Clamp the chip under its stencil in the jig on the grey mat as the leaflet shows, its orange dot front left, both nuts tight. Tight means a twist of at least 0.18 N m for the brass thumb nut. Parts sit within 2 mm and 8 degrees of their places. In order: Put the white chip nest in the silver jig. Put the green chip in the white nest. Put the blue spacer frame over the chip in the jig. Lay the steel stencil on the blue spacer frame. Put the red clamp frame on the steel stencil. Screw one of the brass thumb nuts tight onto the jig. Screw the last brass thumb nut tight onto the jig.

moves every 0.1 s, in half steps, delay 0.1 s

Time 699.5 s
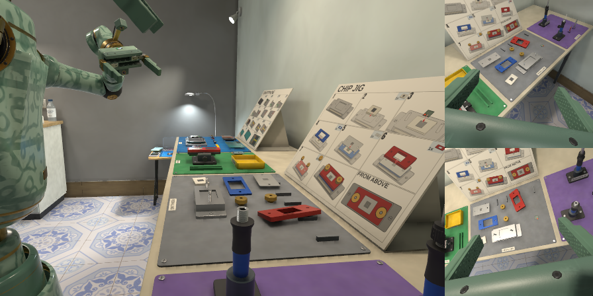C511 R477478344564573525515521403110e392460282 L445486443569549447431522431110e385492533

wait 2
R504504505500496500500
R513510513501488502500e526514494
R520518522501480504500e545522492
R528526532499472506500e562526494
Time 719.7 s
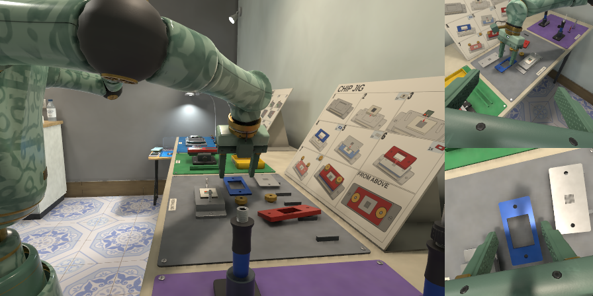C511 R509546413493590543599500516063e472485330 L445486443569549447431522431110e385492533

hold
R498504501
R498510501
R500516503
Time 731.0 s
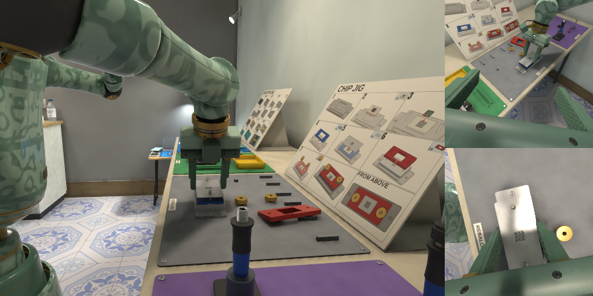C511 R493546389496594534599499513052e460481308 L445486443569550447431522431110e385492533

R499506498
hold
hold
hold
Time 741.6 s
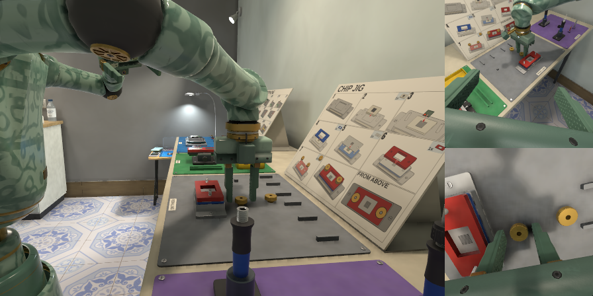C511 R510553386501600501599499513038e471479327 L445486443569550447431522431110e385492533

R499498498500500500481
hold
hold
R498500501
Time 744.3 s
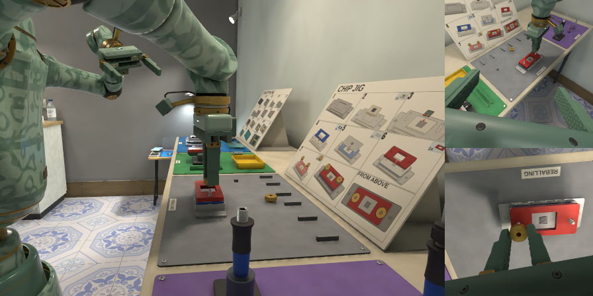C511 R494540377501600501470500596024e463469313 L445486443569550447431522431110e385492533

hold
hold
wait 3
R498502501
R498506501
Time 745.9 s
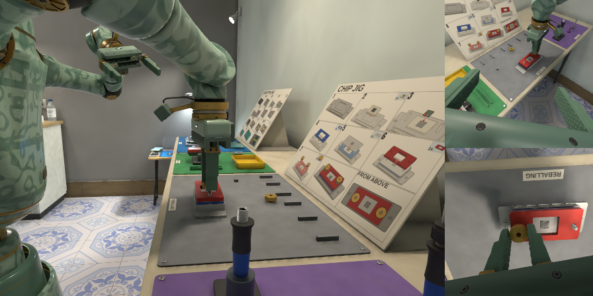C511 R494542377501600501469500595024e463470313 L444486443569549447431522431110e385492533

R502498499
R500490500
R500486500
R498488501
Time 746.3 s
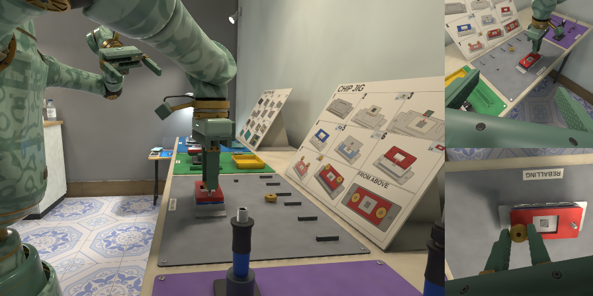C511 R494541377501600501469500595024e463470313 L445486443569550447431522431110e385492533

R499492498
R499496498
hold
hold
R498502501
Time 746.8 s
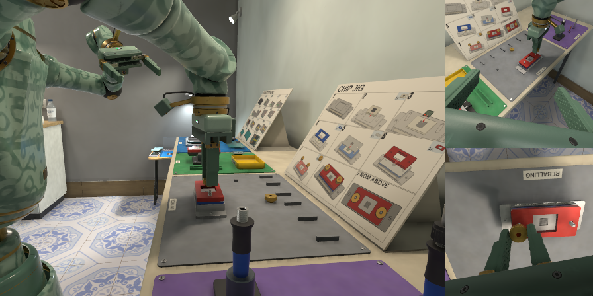C511 R494540377501600501469500595024e463469313 L445486443569549447431522431110e385492533

R498504501500498500500
R500508500
R500510500
R500510500
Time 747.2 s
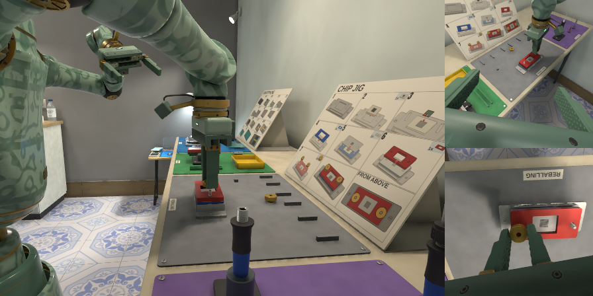C511 R494542377501600501469500595024e463470313 L445486443569550447431522431110e385492533

R500510500
R498508501
R497506500
hold
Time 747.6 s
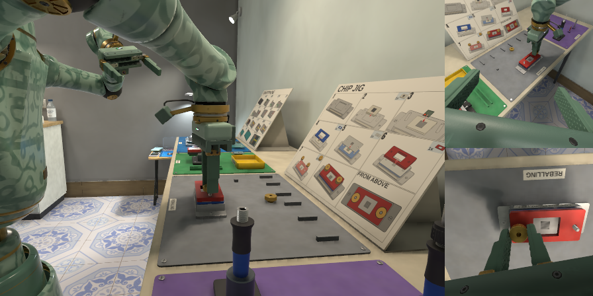C511 R494544377501600501469500595025e463471313 L445486443569550447431522431110e385492533

R497500500
hold
hold
R498498501501524502500
R498498501501552502500
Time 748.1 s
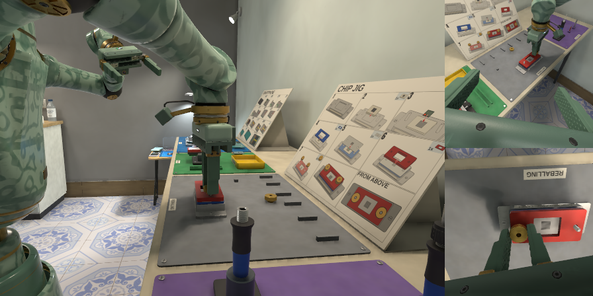C511 R494544377501600501475499597024e463471313 L445486443569550447431522431110e385492533

R498498501500580500500
R498498501500602500500
R498498501501612502500
R498498501501614502500
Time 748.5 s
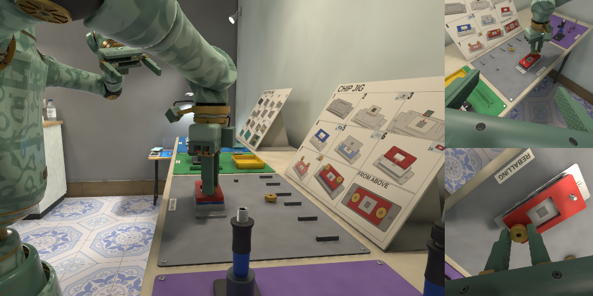C511 R494544377501600501534499594024e463472313 L445486443569550447431522431110e385492533

R498498501500614500500e500504500
R498498501500614500500
R498498501500614500500
R498498501500614500500
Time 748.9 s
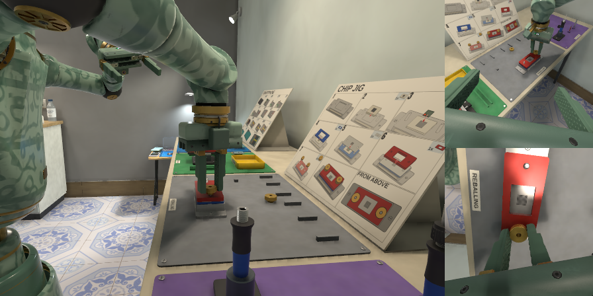C511 R494544377500600501594500535024e463474313 L445486443569550447431522431110e385492533

R498498501500614500500
R498498501500612500500
R498498501500612500500e500504500
R498498501500614500500
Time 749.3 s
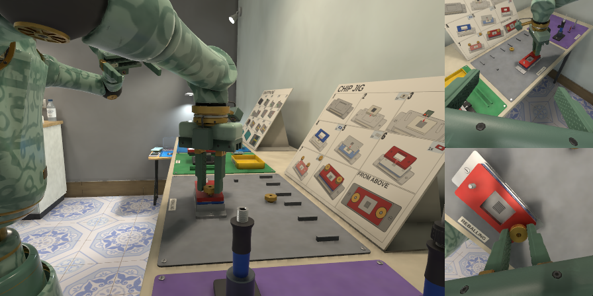C511 R494544377500600501583500444024e463477312 L445486443569550447431522431110e385492533

R498500501500614500500
R498500501500614500500
R500500500500614500500
R500500500500614500500
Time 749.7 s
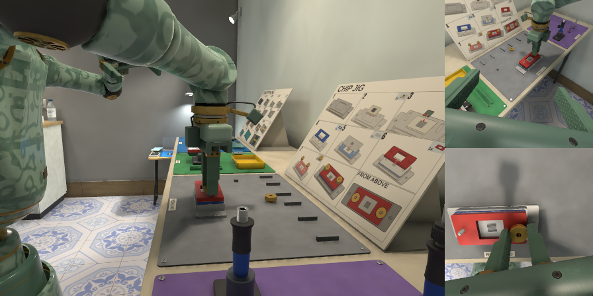C511 R494544377500600501512501401024e462479312 L445486443569550447431522431110e385492533

R500500500500614500500e500504500
R500500500500614500500
R500500500500614500500
R500500500500612500500
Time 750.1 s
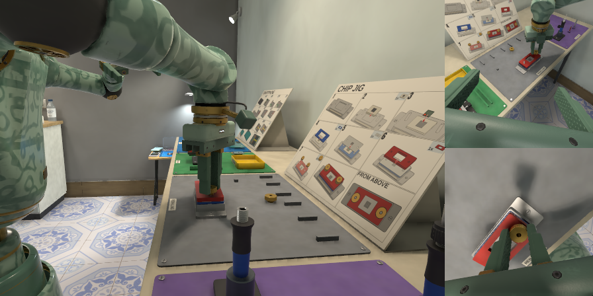C511 R494544377500600501432501426024e462481312 L445486443569550447431522431110e385492533

R500500500500614500500
R500500500500614500500
R500500500500614500500
R500500500500610500500e500504500
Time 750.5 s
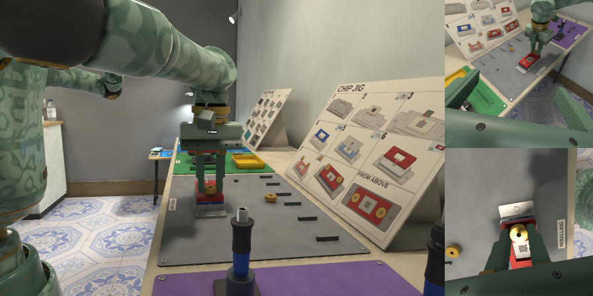C511 R494544377500600501400501492024e462483312 L445486443569549447431522431110e385492533

R500500500500590500500
R500500500500564500500
R498500501500534500500
R498500501500512500500
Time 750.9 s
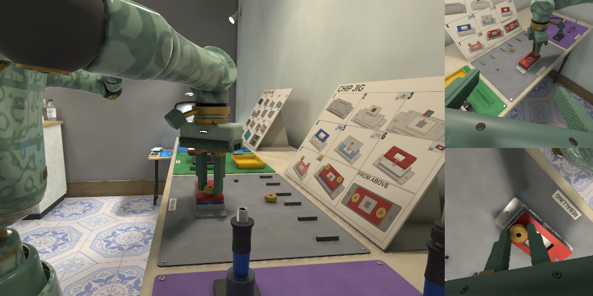C511 R494544377501600501414500550024e462484312 L445486443569550447431522431110e385492533

hold
hold
R498500501500500500510
R498500501500500500509
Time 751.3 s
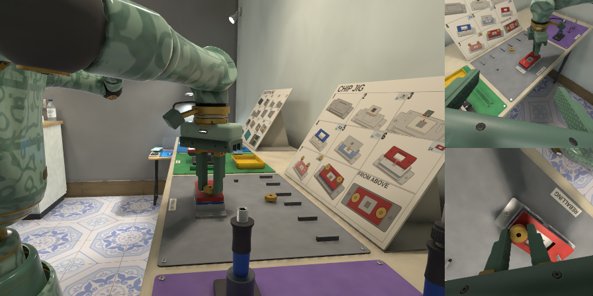C511 R494544377501600501414500551035e462484312 L445486443569550447431522431110e385492533

hold
R499498498
R499498498500486500500
R499498498500464500500
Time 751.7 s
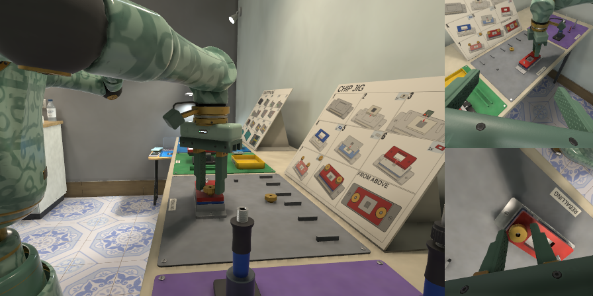C511 R494544377500600501412500548033e462484312 L445486443569550447431522431110e385492533

R499498498500434500500
R500498500500406500500
R500498500500390500500
R499500498500386500500
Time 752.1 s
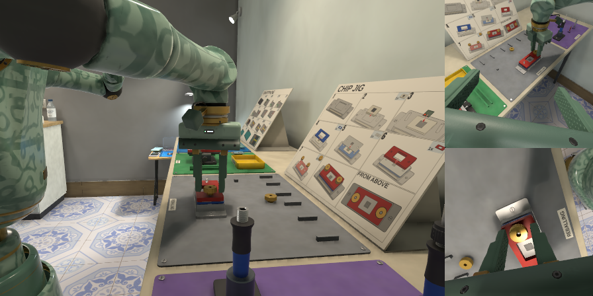C511 R494544377500600501400500496033e462483312 L445486443569549447431522431110e385492533

R499498498500386500500
R499498498500386500500e503486503
R500498500502384499500
R500498500502384499500
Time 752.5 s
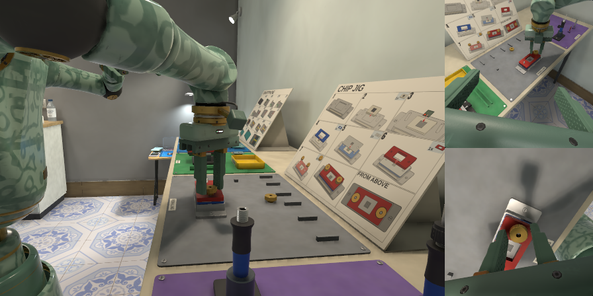C511 R494544377500600501438501422033e462481312 L445486443569549447431522431110e385492533

R500500500500386500500
R498500501500386500500
R497500500500384500500
R499498498500386500500e503484503
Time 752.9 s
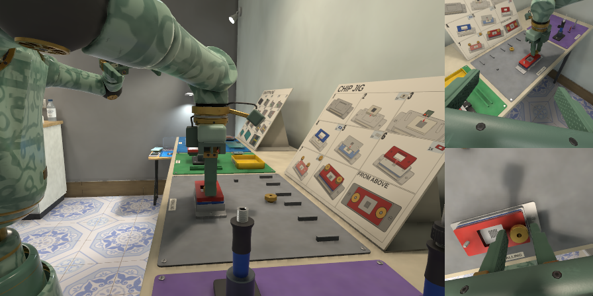C511 R494544377500600501530501405033e462479312 L445486443569550447431522431110e385492533

R500498500500386500500
R500498500502384499500
R500500500502384499500
R499498498500384500500
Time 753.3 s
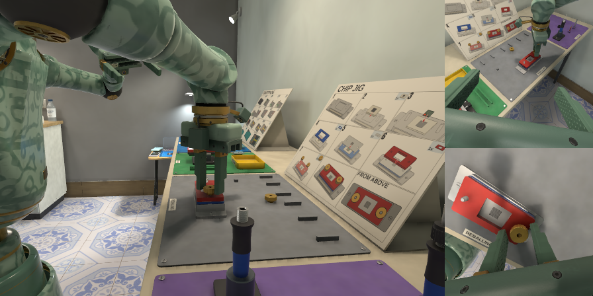C511 R494544377500600501588500452033e463477312 L445486443569550447431522431110e385492533

R499498498500386500500
R498500501500386500500
R498498501500384500500
R500498500500384500500e501484502
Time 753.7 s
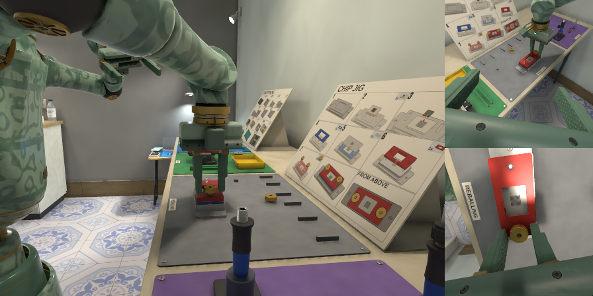C511 R494544377500600501589500545033e463475313 L445486443569550447431522431110e385492533

R500498500502384499500
R500500500500386500500
R499500498500386500500
R499498498500384500500
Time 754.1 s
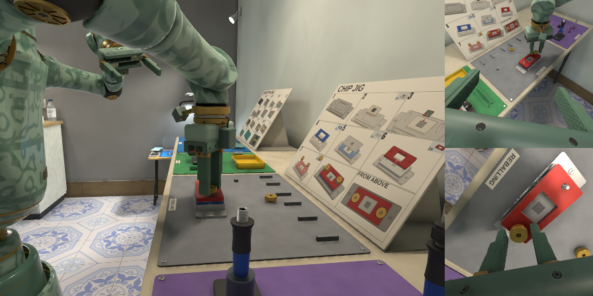C511 R494544377500600501523499597033e463472313 L445486443569549447431522431110e385492533

R497498500500398500500
R498498501500422500500
R500500500500450500485
R500500500500478500500
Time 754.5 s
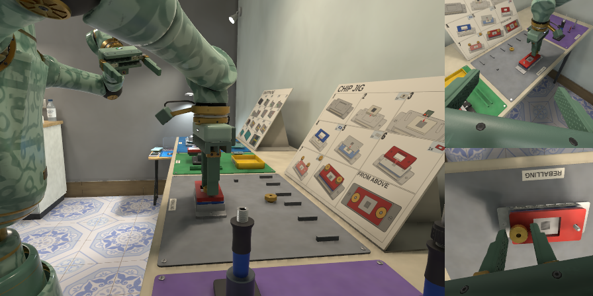C511 R494544377500600501464499593032e463472313 L445486443569549447431522431110e385492533

hold
hold
R500498500500514500500
R500498500500538500500e499494498
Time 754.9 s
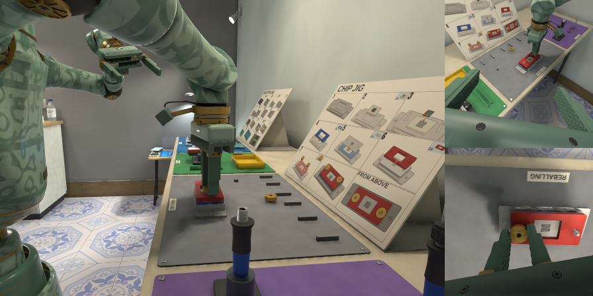C511 R494544377500600501463499593025e463471313 L445486443569550447431522431110e385492533

R500498500500568500500
R500498500500594500500
R500498500500612500500
R500498500500616500500
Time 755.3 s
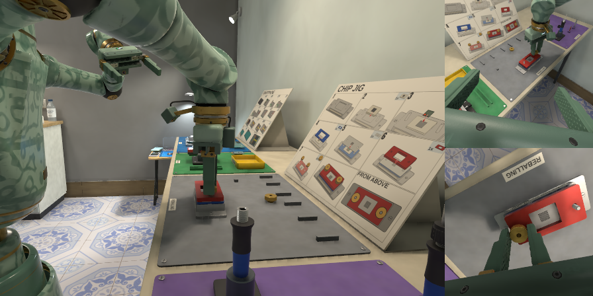C511 R494544377500600501530499595025e463472313 L445486443569550447431522431110e385492533

R500498500500618500500
R500498500500618500500
R500498500500618500500
R500498500500618500500e500504500
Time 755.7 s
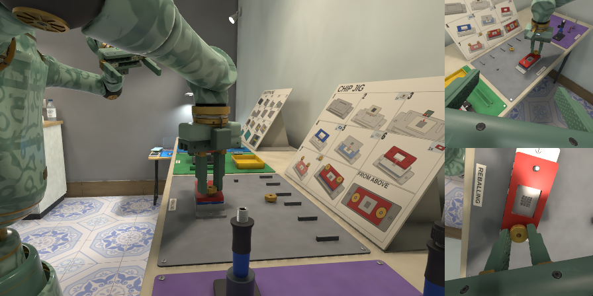C511 R494544377500600501588499547025e463474313 L445486443569550447431522431110e385492533

R500498500498618501500
R500498500498618501500
R500498500500618500500
R500498500500618500500
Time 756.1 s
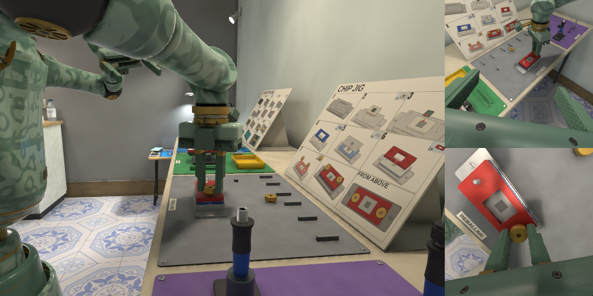C511 R494544377500600501592500462025e463476313 L445486443569550447431522431110e385492533

R500498500500618500500
R500498500500618500500e499504498
R500498500500618500500
R498500501500618500500
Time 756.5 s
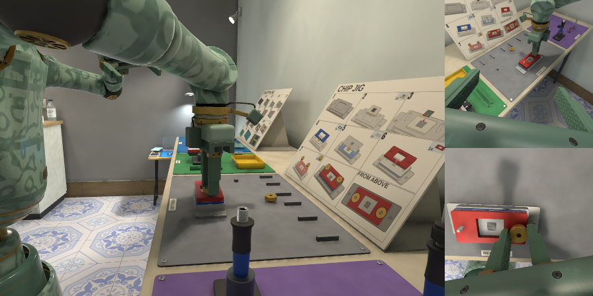C511 R494544377500600501518501402025e463478312 L445486443569549447431522431110e385492533

R500500500500618500500
R500500500500618500500
R500500500500618500500
R498500501500618500500
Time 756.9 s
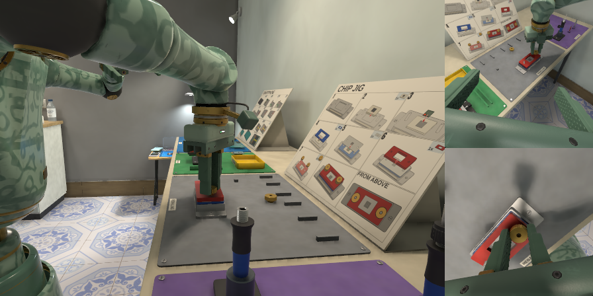C511 R494544377500600501444501417025e462481312 L445486443569549447431522431110e385492533

R498500501500616500500e500504500
R498500501500616500500
R498500501500618500500
R498500501500618500500
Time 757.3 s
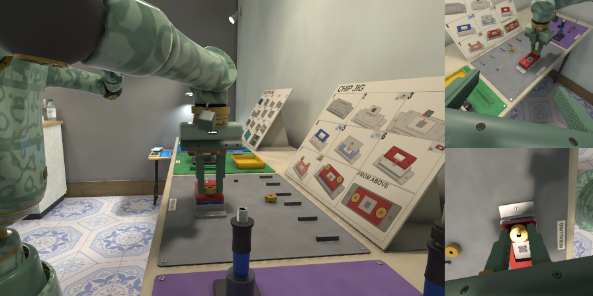C511 R494544377501600501400501490025e462482312 L445486443569550447431522431110e385492533

R498500501500604500500
R498500501500580500500
R498500501500552500500
R498498501500522500500
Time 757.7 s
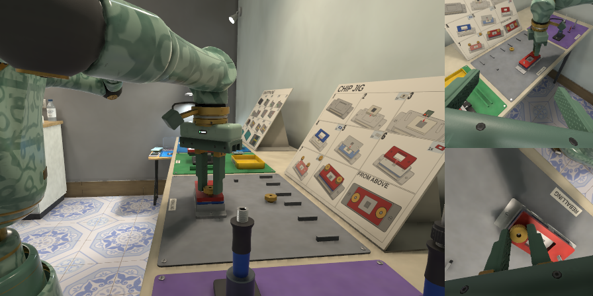C511 R494544377501600501418500557025e462485312 L445486443569550447431522431110e385492533

hold
hold
R498498501500500500510
R498498501500500500508
hold
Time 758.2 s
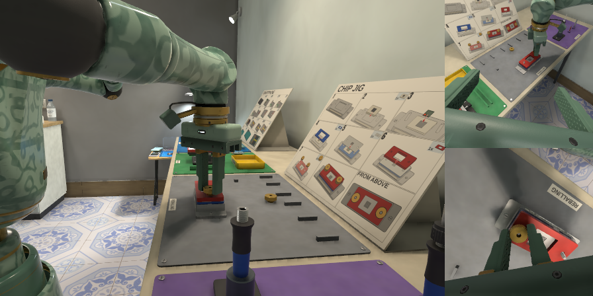C511 R494544377501600501421500561034e462485312 L445486443569550447431522431110e385492533

R499500498
R499500498500486500500
R499500498500462500500
R500498500500434500500e502488499
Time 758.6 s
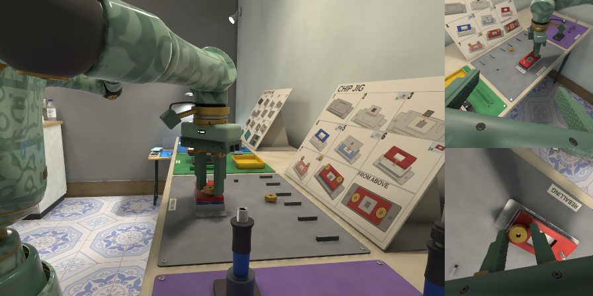C511 R494544377501600501416500555033e462485312 L445486443569550447431522431110e385492533

R500498500500406500500
R500498500500388500500
R499498498500382500500
R499498498500382500500
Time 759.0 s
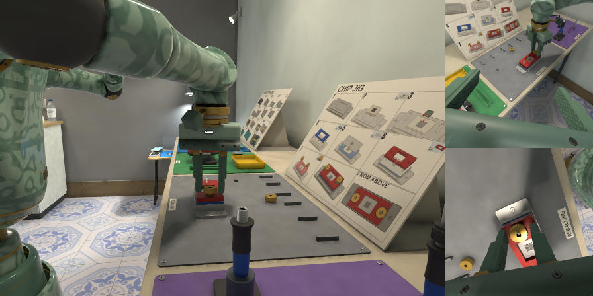C511 R494544377500600501400500497033e462483312 L445486443569550447431522431110e385492533

R497500500500384500500
R498500501500384500500e503486503
R500498500500382500500
R500498500502382499500
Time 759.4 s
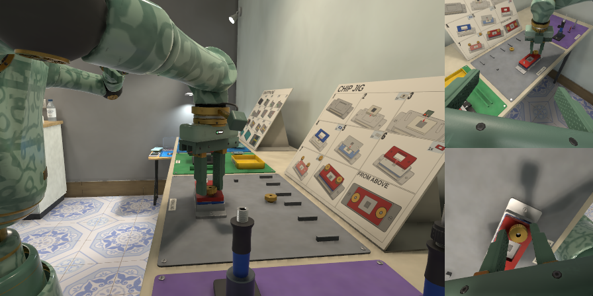C511 R494544377500600501448501414033e463480312 L445486443569549447431522431110e385492533

R499500498502382499500
R499498498500382500500
R500498500500384500500
R500500500500384500500e503486503
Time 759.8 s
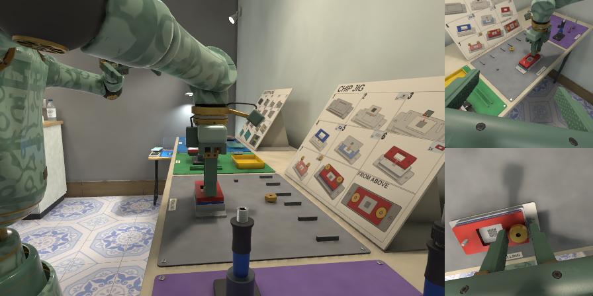C511 R494544377500600501523501403033e462479312 L445486443569550447431522431110e385492533

R500498500502382499500
R497498500502382499500
R499500498499382498500
R500498500499384498500
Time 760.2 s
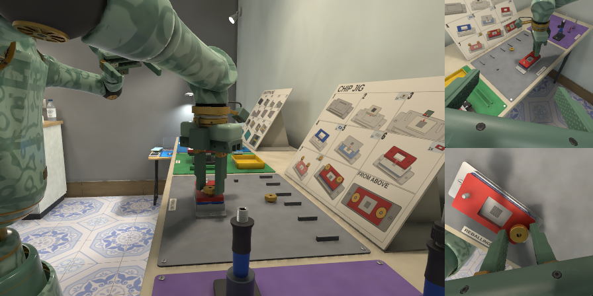C511 R494544377500600501594500466033e463476312 L445486443569549447431522431110e385492533

R500498500500384500500
R497498500500384500500e500486500
R497500500500382500500
R500498500500382500500
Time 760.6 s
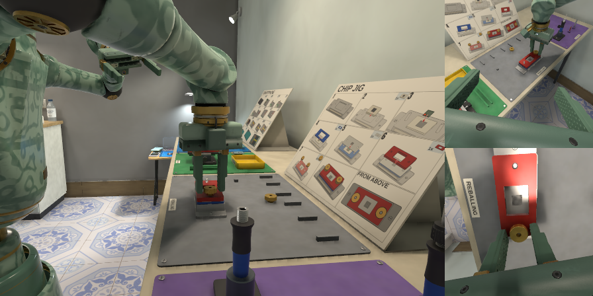C511 R494544377501600501591499541033e463474312 L445486443569550447431522431110e385492533

R500498500500384500500
R500498500500382500500
R499500498500382500500
R500500500500396500500
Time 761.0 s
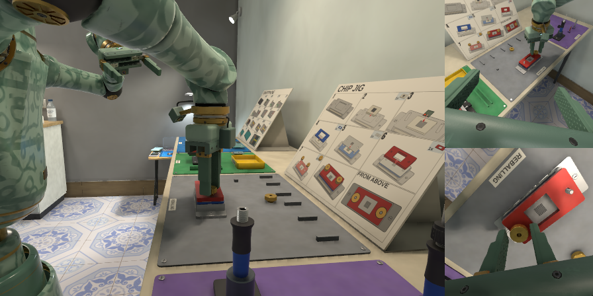C511 R494544377501600501525499597033e463473313 L445486443569549447431522431110e385492533

R498500501500420500500e501488502
R498498501500448500486
hold
R499498498500496500500
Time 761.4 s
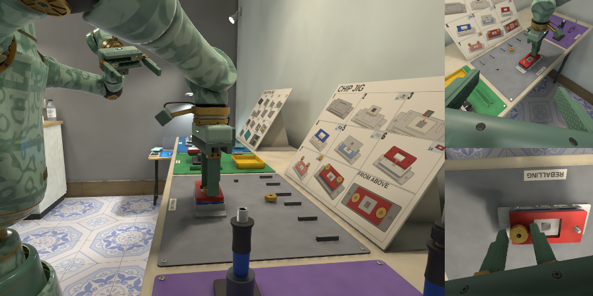C511 R494544377500600501463499593025e463471313 L445486443569550447431522431110e386492533

hold
R499498498500514500500
R500498500500536500493
R500498500500566500504
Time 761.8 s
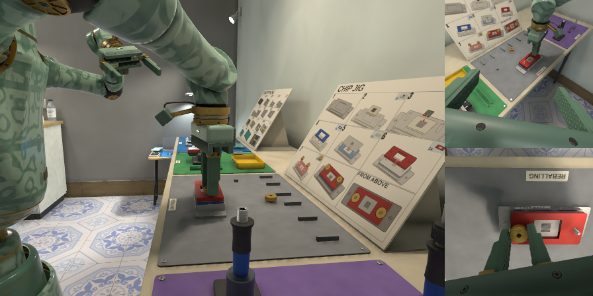C511 R494544377500600501470499595025e463471313 L445486443569549447431522431110e386492533

R500498500500596500500
R499498498500612500500
R499498498500616500500
R499498498500618500500
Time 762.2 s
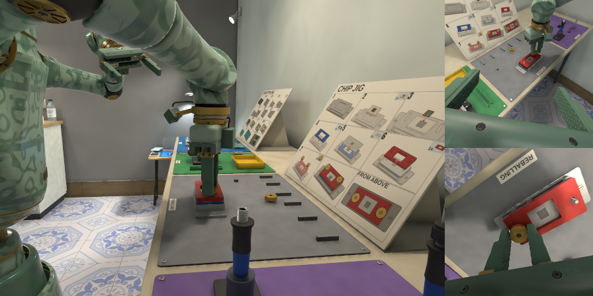C511 R494544377500600501540499591025e463474313 L445486443569550447431522431110e386492533

R499498498500620500500e499504498
R499498498500618500500
R499498498498618501500
R499498498498618501500
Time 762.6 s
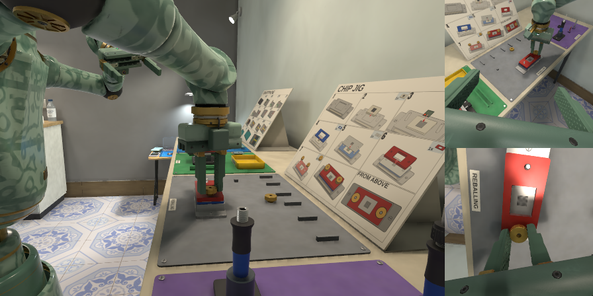C511 R494544377501600501593499536025e463475312 L445486443569549447431522431110e385492533

R499498498500618500500
R499498498500616500500
R499498498500616500500e499504498
R499498498500618500500
